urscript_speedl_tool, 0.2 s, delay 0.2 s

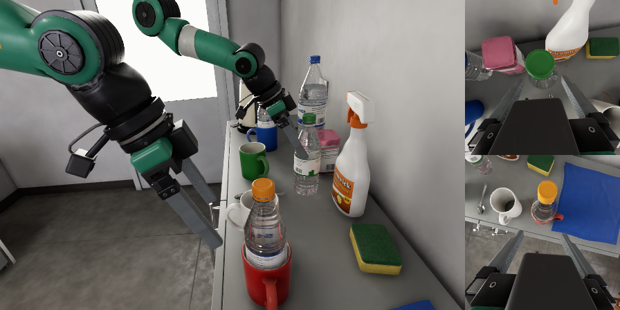R -54 229 266, 37 93 6, 15 0 -99, 80. L 145 280 560, 48 88 -4, -9 0 -100, 80. Base. Camera 414, -4 46 89, 100 10 0

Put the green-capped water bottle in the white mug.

speedl(in_tool([0.000, 0.000, 0.000, 0.00, 0.00, 0.00]), a=5) # right
rq_move(0) # right
speedl(in_tool([0.003, 0.002, 0.002, 0.00, 0.00, 0.00]), a=5) # left
rq_move(0) # left
set_base([0.000, 0.000, 0.00])
